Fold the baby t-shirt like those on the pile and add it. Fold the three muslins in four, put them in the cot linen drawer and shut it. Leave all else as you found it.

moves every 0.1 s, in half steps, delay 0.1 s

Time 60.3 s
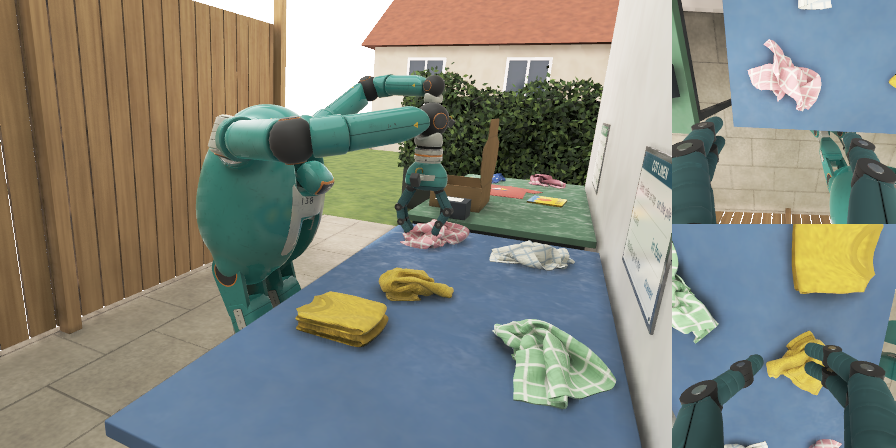C515 R549565498500600500411500545045t500469645i512530647m488530647e478518478 L579541650499600500455500411126t500575645i512426647m488426647e529485705

hold
L500500500498498501500
L499502503498496501500
L499504507496492500500
L497506508492488502500e494510514
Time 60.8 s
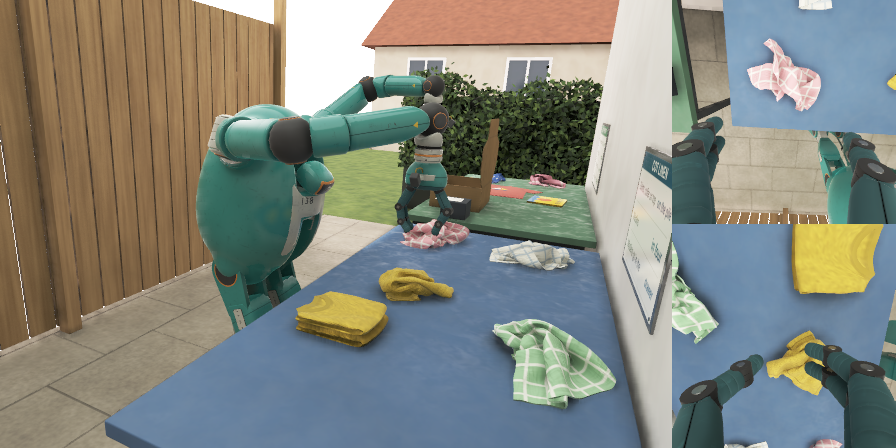C515 R549565498500600500411500545045t500469645i512530647m488530647e478518478 L579542650499600498458498409126t500575645i512426647m488426647e529486706

L497508508491486504500
L496510509489484505500e491512518
R500502500500498500500 L495516507487480506500e489520523
L494518505486478507500e489522523
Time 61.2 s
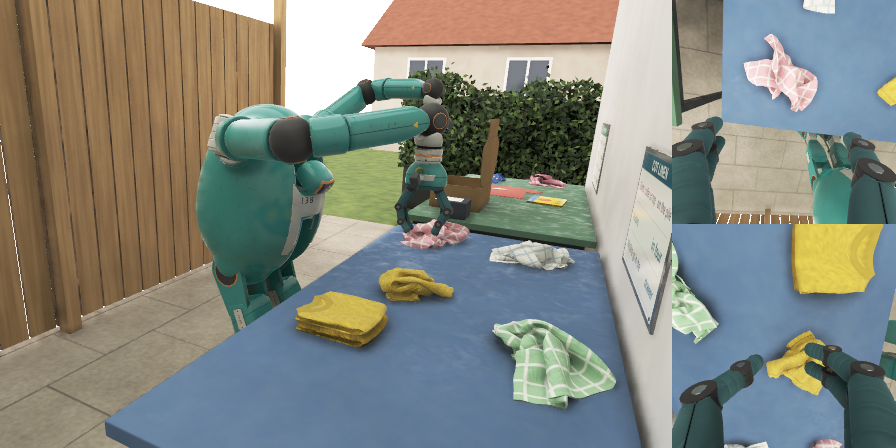C515 R549565498500600500411500545045t500469645i512530647m488530647e478518479 L578543652496600491468490406126t500575645i512426647m488426647e528488709

L492522502482476509500e492532524
L491520496480476510500e494536528
L489526492480474514500
L488530486479474517500
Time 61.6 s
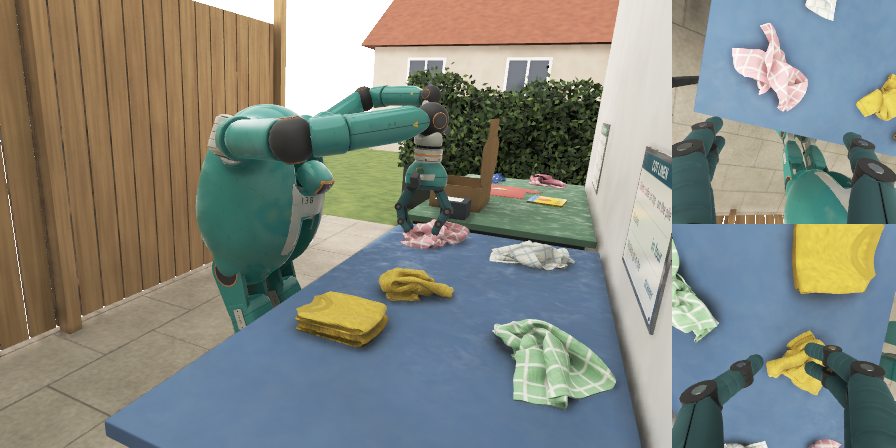C515 R549565498500600500411500545045t500469645i512530647m488530647e478518478 L577548651492597477487476404126t500575645i512426647m488426647e526495715

L486532476477474521500e506548521
L486534467476474523500e510560520
L484534454476474528500e519562511
L483532448479474530500e522562504
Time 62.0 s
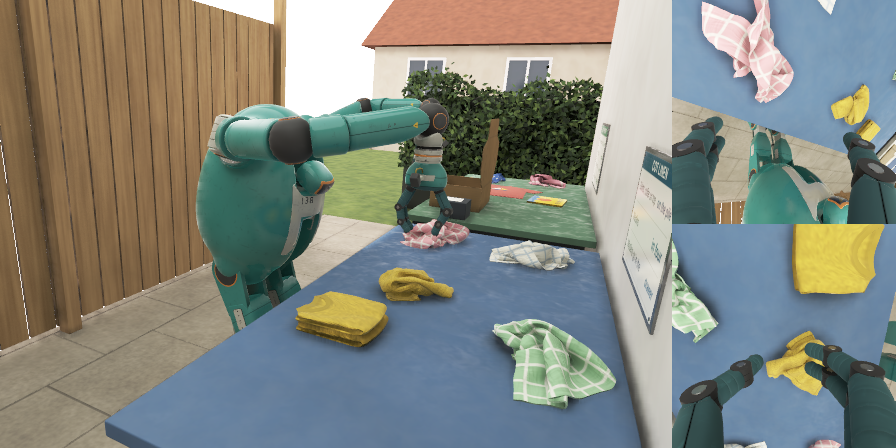C515 R549566498500600500410500545045t500469645i512530647m488530647e478518478 L573555645483589458512460409126t500575645i512426647m488426647e527505719

L484530441482474531500
L487530437487474536500
L489530434493472539500
L495530431502470539500e543552470
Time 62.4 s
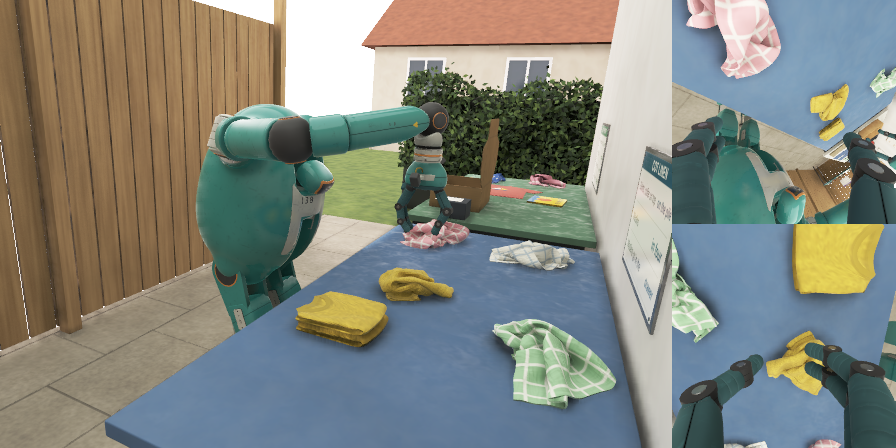C515 R549565498500600500411500545045t500469645i512530647m488530647e478518478 L569562630470576443545459421126t500575645i512426647m488426647e535523717

L498528429509468540500e546542461
L500526428515466539500e548538453
L501526430522466536500e549532446
L501526430528468533500e549524442
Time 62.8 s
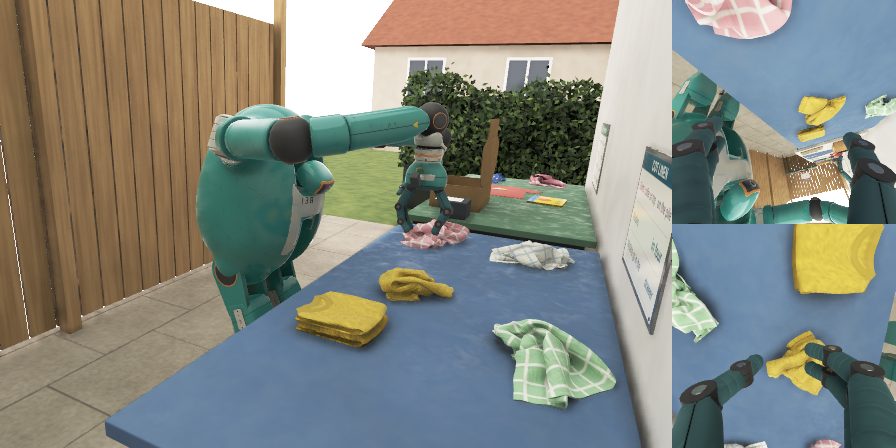C515 R549565498500600500411500545045t500469645i512530647m488530647e478518478 L569567616463572442570480431126t500575645i512426647m488426647e543530710

L499522427530468532500e550516435
L499520427532468529500e548508431
L495516427536470522500e544500427
L491514428536470518500e540492424
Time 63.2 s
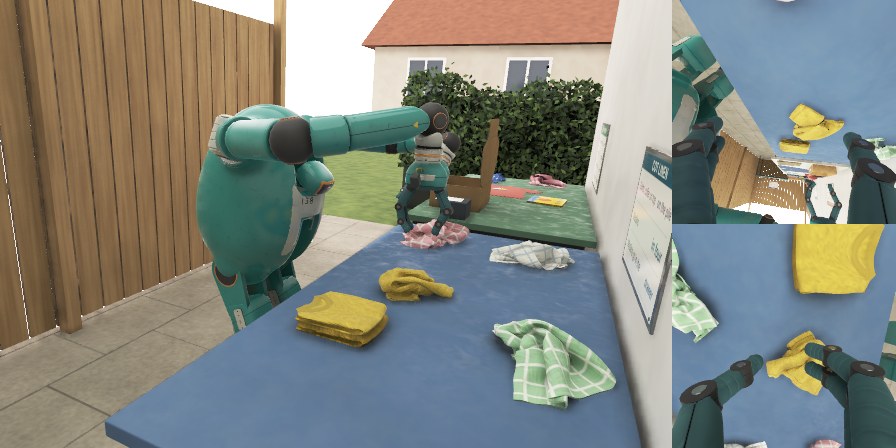C515 R549566498500600500411500545045t500469645i512530647m488530647e478518478 L568573599458577452586517451126t500575645i512426647m488426647e557534691

L490512431538470512500e537484423
L489514434538470510500e535480422
L491508437536468504500e529474423
L492502444536468500500e520468425
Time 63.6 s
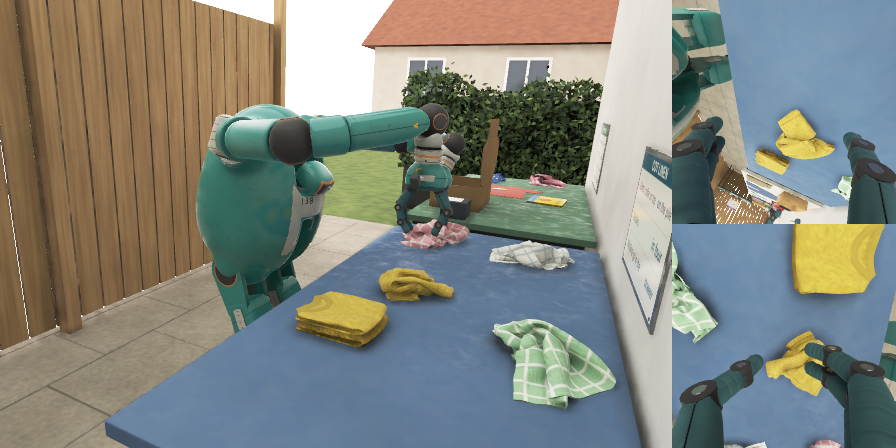C515 R549566498500600500410500545045t500469645i512530647m488530647e478518478 L566575586459584464591533475126t500575645i512426647m488426647e563531678

L492502448534470496500e517464427
L495502453531470491500e513462428
L497502459530470487500e507462434
L501496462527470487500e503460438
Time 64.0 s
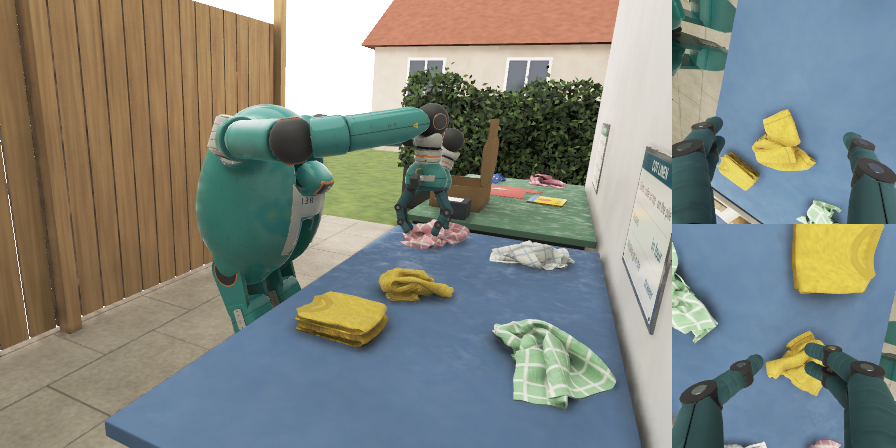C515 R549566498500600500411500545045t500469645i512530647m488530647e478518478 L565576575469593479594532505126t500575645i512426647m488426647e567524662

L501494466523472484500e500462442
L502496472519474484500e497464450
L505492475516474483500e494462456
L505492479514476484500e493466459
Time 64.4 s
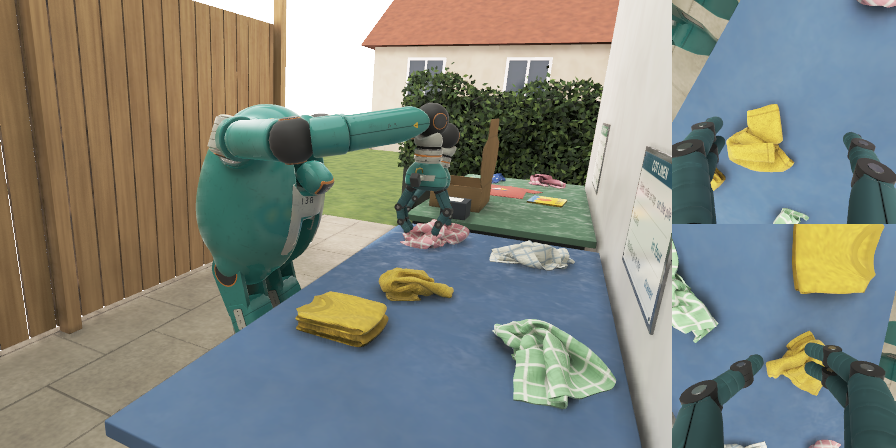C515 R549565498500600500411500545045t500469645i512530647m488530647e478518478 L566575568483598491594519530126t500575645i512426647m488426647e567515649

L505492484513480485500e493472463
L506492486509484487500e492476470
L505492488507486487500e493478477
L504494491504488489500e495482480
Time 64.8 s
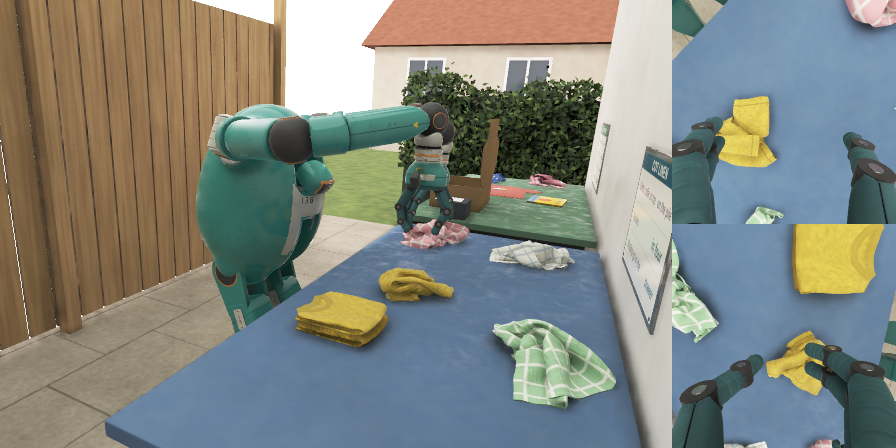C515 R549565498500600500411500545045t500469645i512530647m488530647e478518478 L567573565496600498589504545126t500575645i512426647m488426647e565507639

L504496494503492492500
L503494496502496495500
hold
hold
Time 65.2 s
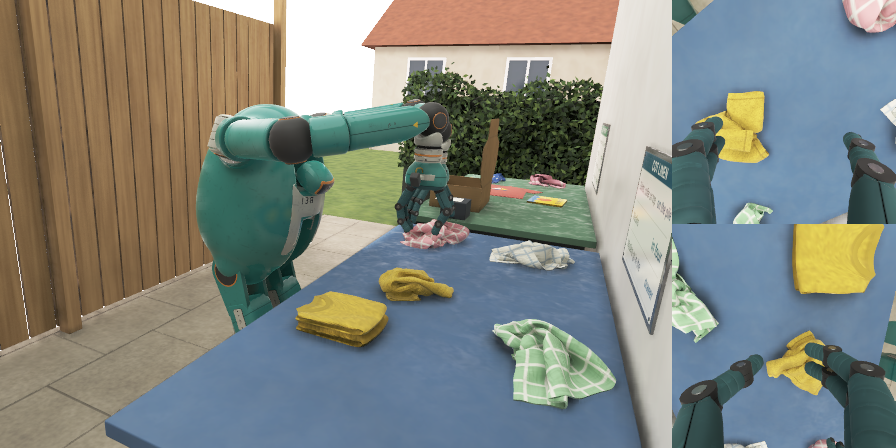C515 R549565498500600500410500545045t500469645i512530647m488530647e478518478 L568573564500600500587500549126t500575645i512426647m488426647e564506637

L496506497t500494500i500506500m500506500
L490512494t500488500i500512500m500512500
L483520493500498500500t500488500i500512500m500512500
L479524490t500490500i500511500m500511500
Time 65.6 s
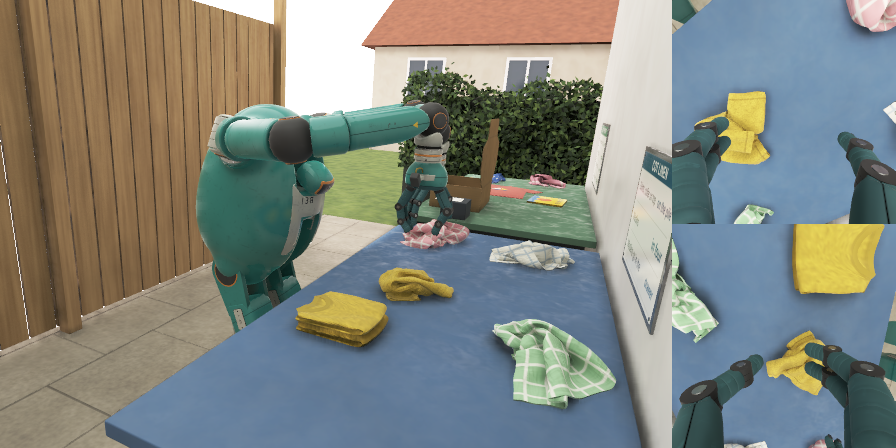C515 R549565498500600500411500545045t500469645i512530647m488530647e478518478 L567575563500600500587500549115t500567646i512435647m488435647e564506637

L477526489t500493500i500511500m500511500
L479524490t500495500i500511500m500511500
L480524492500498500500t500495500i500511500m500511500
L479526490t500494500i500511500m500511500
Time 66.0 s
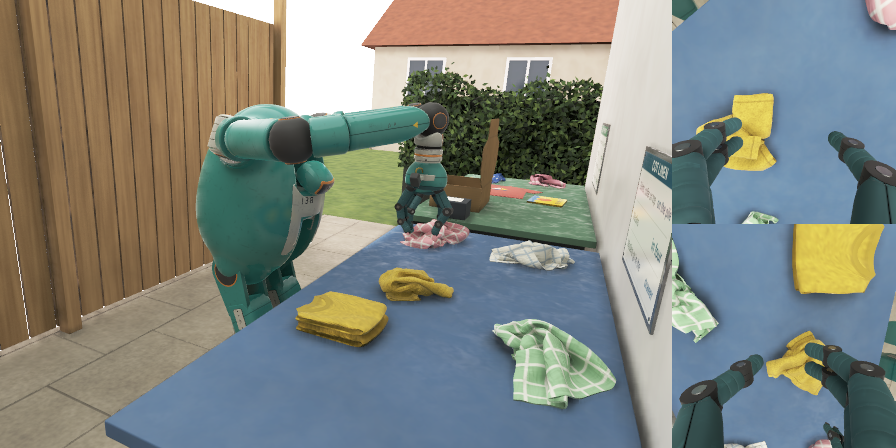C515 R549565498500600500411500545045t500469645i512530647m488530647e478518478 L562580561500600500587500550093t500558646i512448647m488448647e564508634

L479524490t500492500i500511500m500511500
L482522491500498500500t500492500i500511500m500511500
L483522493t500491500i500512500m500512500
L483524493t500491500i500512500m500512500
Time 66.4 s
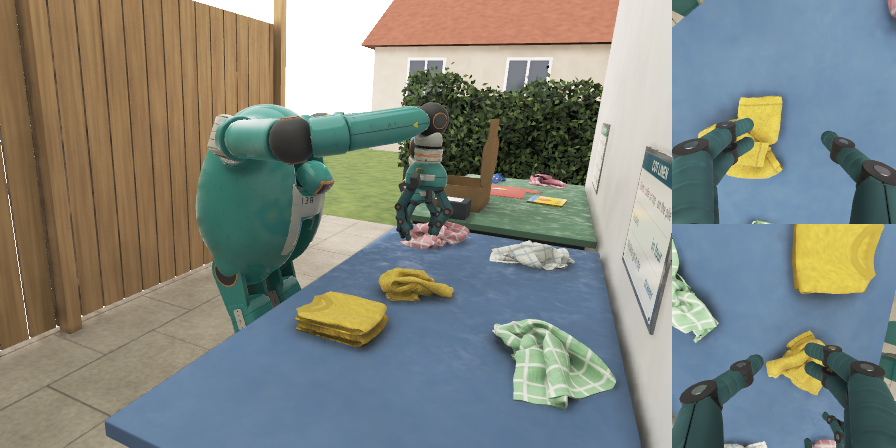C515 R549565498500600500410500545045t500469645i512530647m488530647e478518478 L557586559500600500586500551068t500548646i512462647m488462647e564512631

L485524492t500491500i500512500m500512500
L486522494500498500500t500491500i500506500m500506500
L488522495t500489500i500505500m500505500
L488522495t500488500
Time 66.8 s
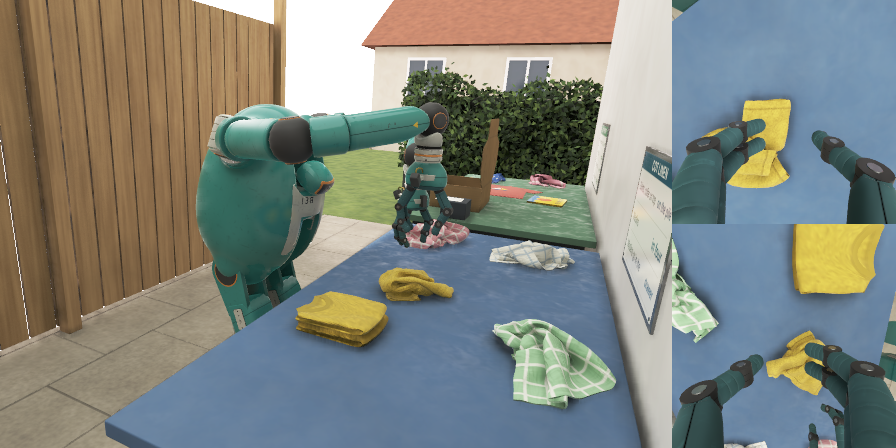C515 R549565498500600500410500545045t500469645i512530647m488530647e478518478 L554590557500600500585500552049t500538646i512472647m488472647e564514629

L490522494t500497499i500504499m500504499
L491520496498498501500t500490497i500509498m500509498
L492520497t500496499i500502499m500502499
L495520498500498500500t500489498i500505499m500505499
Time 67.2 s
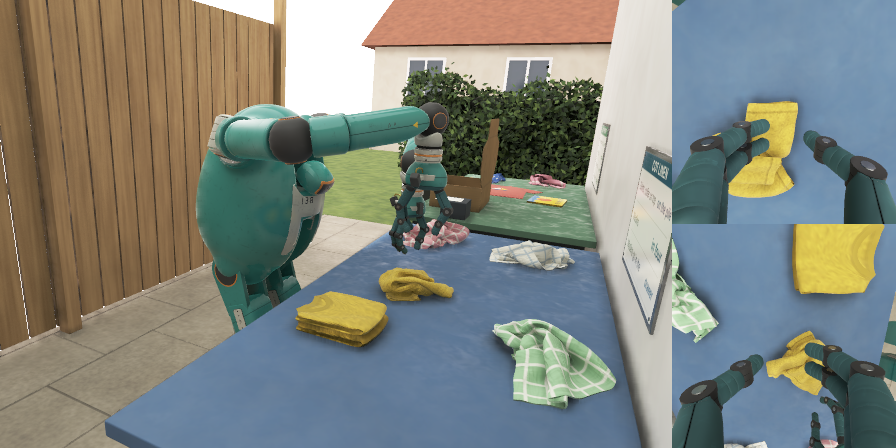C515 R549565498500600500410500545045t500469645i512530647m488530647e478518478 L552595556500600500585500553033t500528645i512478646m488478646e563516627

L496520497t500500501i500496501m500496501
L496520497i500496501m500496501
L496520497
L497518499
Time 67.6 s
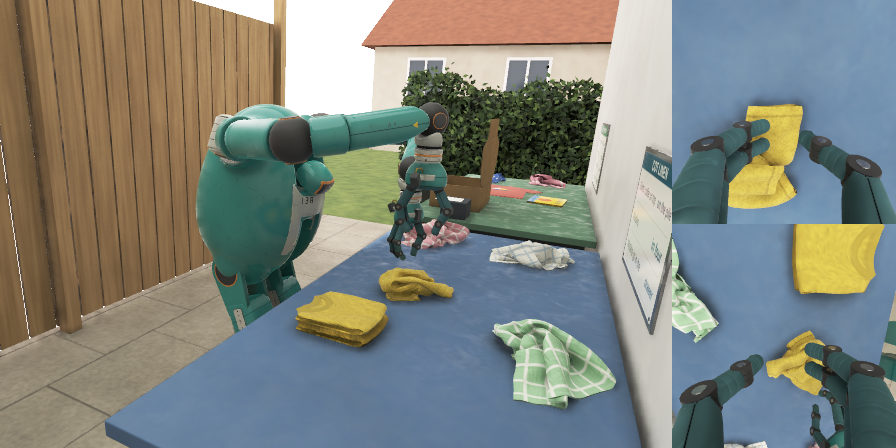C515 R549565498500600500411500545045t500469645i512530647m488530647e478518478 L551599556500600500584500554032t500525645i512476646m488476646e563519626

L499518498
L499518498
L499518498
L497518499
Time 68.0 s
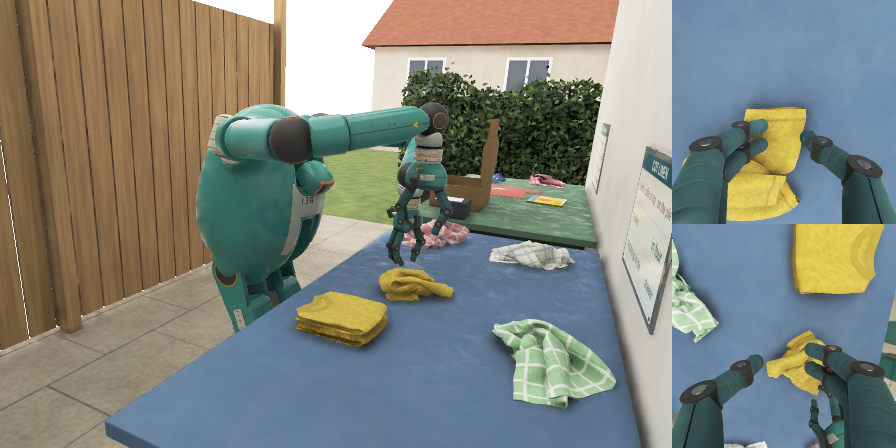C515 R549565498500600500411500545045t500469645i512530647m488530647e478518478 L551604555500600500584500554034t500526645i512475647m488475647e563522625

L497516499
L497516499
L500516500
L500516500
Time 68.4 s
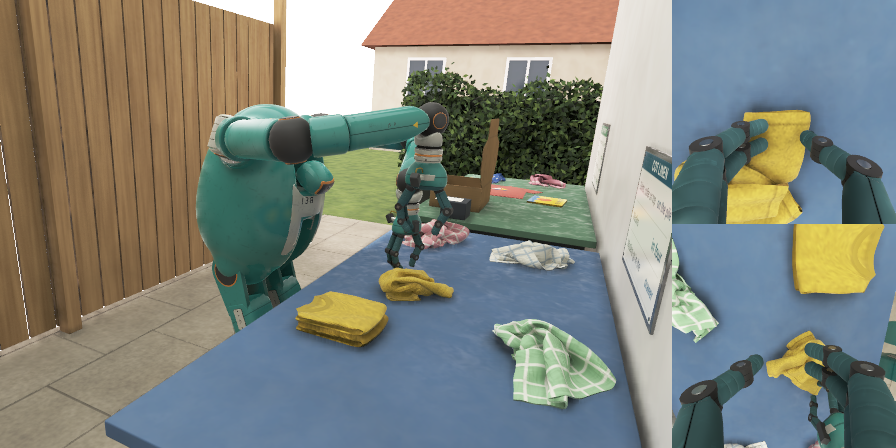C515 R549565498500600500411500545045t500469645i512530647m488530647e478518478 L550608555500600500584500554034t500526645i512475647m488475647e563524624

L500516500
L500516500
L500514500
L499510498
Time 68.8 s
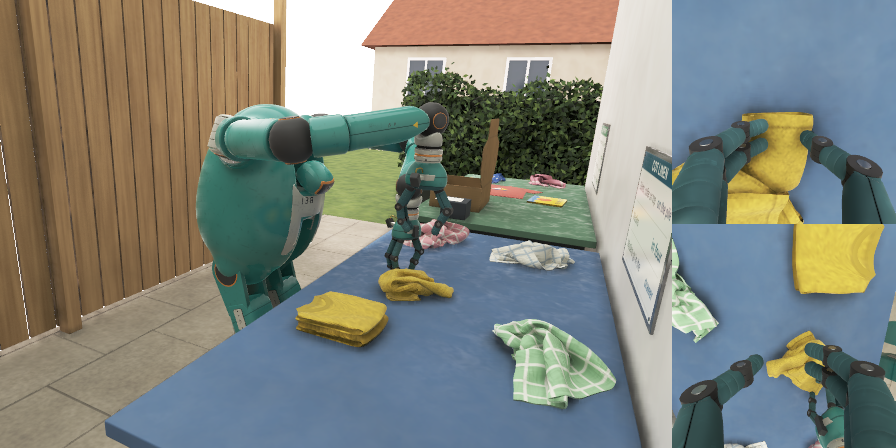C515 R549565498500600500411500545045t500469645i512530647m488530647e478518478 L550611555500600500584500554034t500526645i512475647m488475646e562526624

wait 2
Lm500498501
Lm500497501
Lt500496500i500504500m500502501
Li500505500m500503501
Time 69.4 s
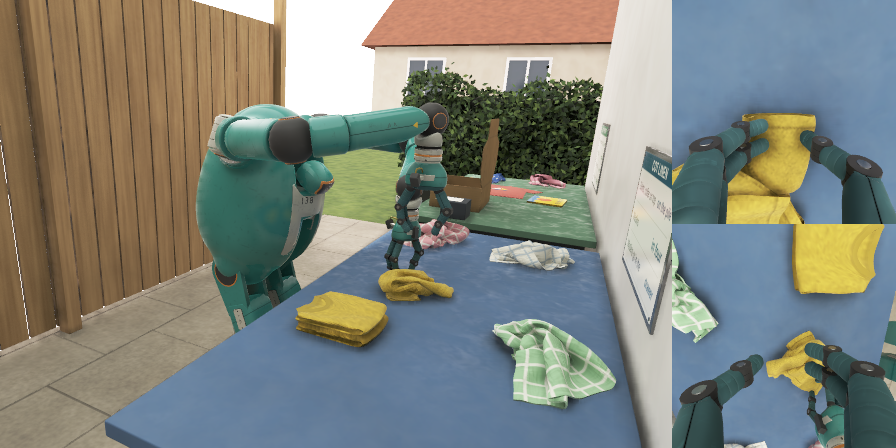C515 R549566498500600500411500545045t500469645i512530647m488530647e478518478 L550611555500600500584501554033t500526645i512475647m488476646e562527624

Lt500496500i500505500m500503501
L501504502t500496500i500505500m500504501
Lt500496500i500505500m500504500
Lt500496500i500505500m500504500
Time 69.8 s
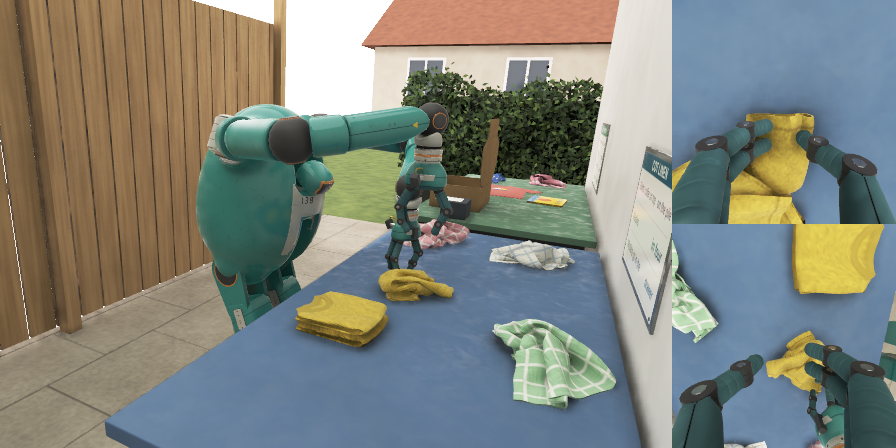C515 R549565498500600500410500545045t500469645i512530647m488530647e478518478 L550611555500600499584501554023t500520645i512481647m488480646e562527624

Lt500496500i500505500m500504500
Lt500496500i500505500m500504501
Lt500496500i500505500
Lt500496500i500505500m500504501
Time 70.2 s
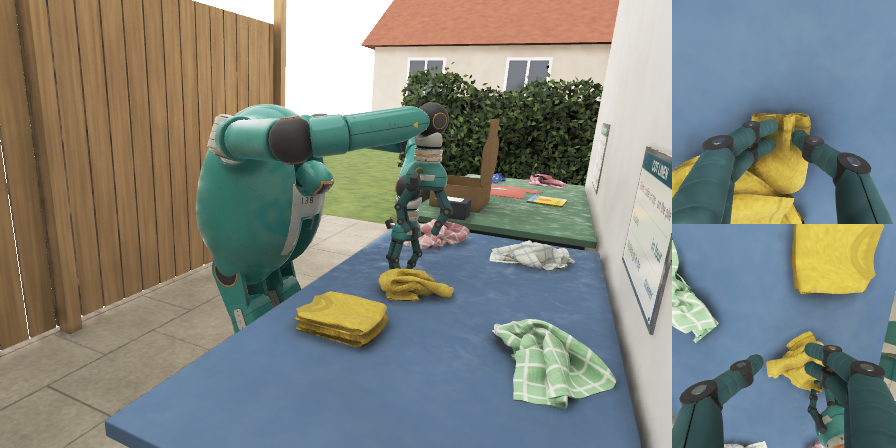C515 R549565498500600500410500545045t500469645i512530647m488530647e478518478 L550611555500600499584501554013t500516645i512486647m488484646e562527624

Lt500496500i500505500m500504500
Lt500496500i500506500m500505500
Lt500495500i500506500m500504500
Lt500495500i500506499m500504500
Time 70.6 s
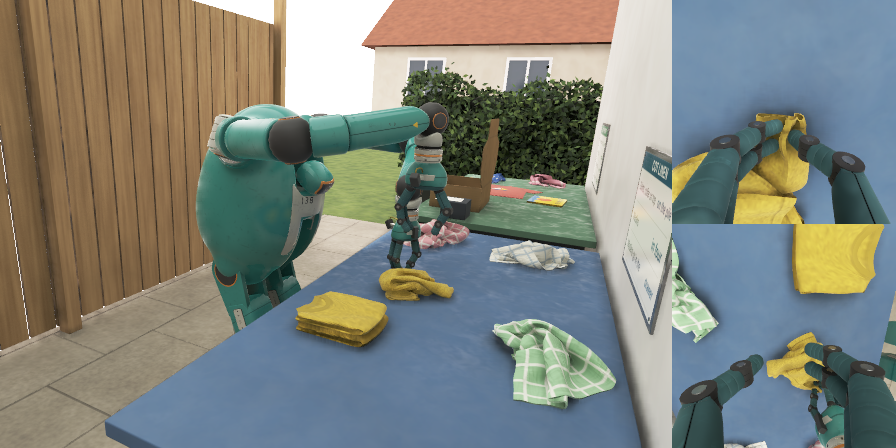C515 R549565498500600500411500545045t500469645i512530647m488530647e478518478 L550611555500600499584501554004t500511645i512492647m488489646e562527624

Lt500495500i500506499m500504500
Lt500495500i500506500
Lt500494499m500504500
Lt500499499i500506499m500504500
Li500504498m500502500
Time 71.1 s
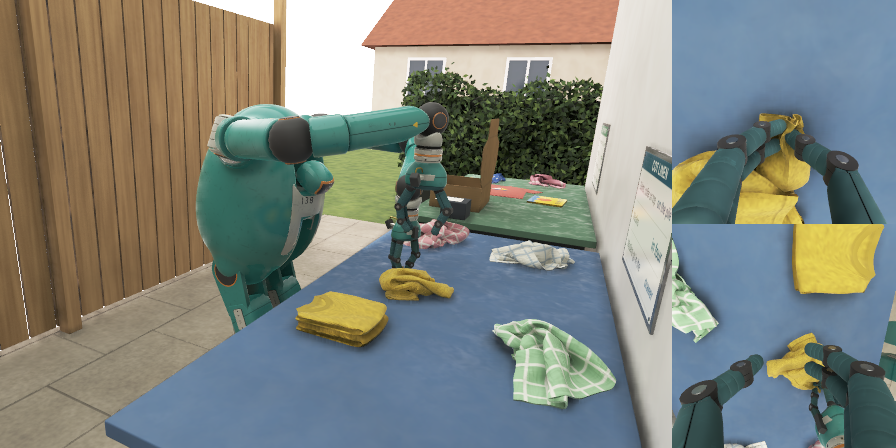C515 R549565498500600500411500545045t500469645i512530647m488530647e478518478 L550611555500600499584500554000t500510647i512495649m488491647e562526624

Lt500488495i500511495m500506498
Lt500478489i500517491m500512494
Lt500472484i500522488m500518491
Lm500516492
Lt500474485
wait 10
R499508503500496500500t500503500i500497500m500497500 L501498502500502500500
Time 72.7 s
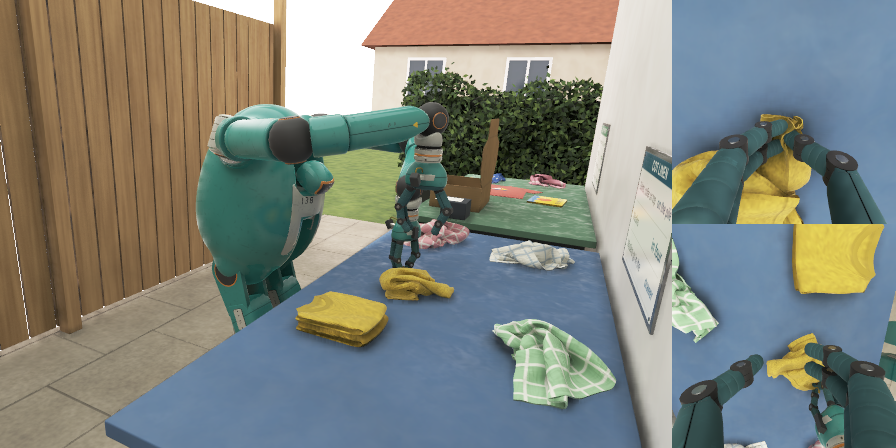C515 R549565498500600500411500545045t500469645i512530647m488530647e478518478 L550611555500600500584500554000t500508646i512496648m488494645e562527624

R497516508500492500500 L502494504500504500500
R496526513500488500500t500511497i500491498m500491498 L503488505500506500500
R495534516500484500500t500503500i500498500m500498500 L503482510500508500500
R496538518500482500500t500510497i500492498m500492498 L504482513500510500500
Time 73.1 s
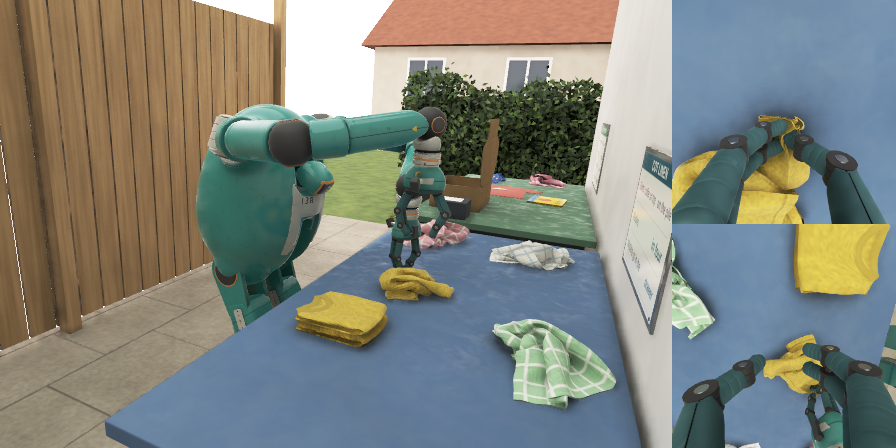C515 R548569499500600500408500540037t500473645i512527646m488527646e477519478 L550610556500600500586500551000t500508646i512496648m488494645e563526625

R494536519500482500500t500497502i500501501m500501501 L504486513503510501500
R494536519500480500500t500497501 L507488514503512501500
R496536518500478500500 L511490517500516500500e505484515
R496538518500478500500 L511490521500520500500
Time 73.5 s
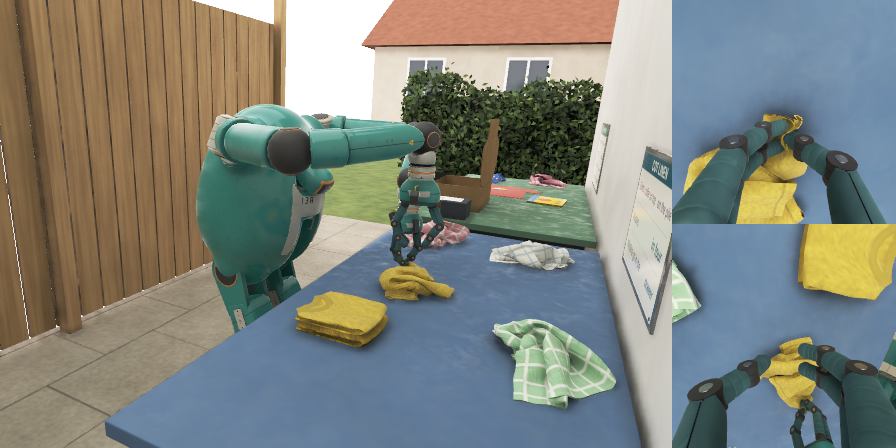C515 R547577504500600500403500524033t500475645i512524646m488524646e477525478 L552606559500600500590500543000t500507646i512496648m488494645e564522629

R496536520500478500500 L512490523500520500500
R496534520500478500500 L513492525501518502500
R496536518500478500500 L513494527501518502500
R496536518500478500500 L513494531502520499500
